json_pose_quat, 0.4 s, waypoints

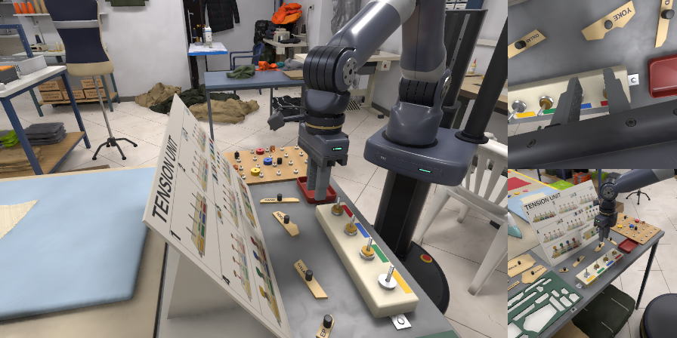R 602 -31 108, 7 4 -100, -57 -82 -7, 29. Base. Camera 1023 185 419, -64 -58 -50, -66 75 -2
{"arm": {"position": [0.602, -0.031, 0.108], "rotation": [0.028, -0.953, 0.301, -0.028], "gripper": 0.029}, "base": [0.000, 0.000, 0.000]}

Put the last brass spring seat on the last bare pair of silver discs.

{"arm": {"position": [0.558, -0.165, 0.081], "rotation": [0.053, -0.960, 0.269, -0.061]}}
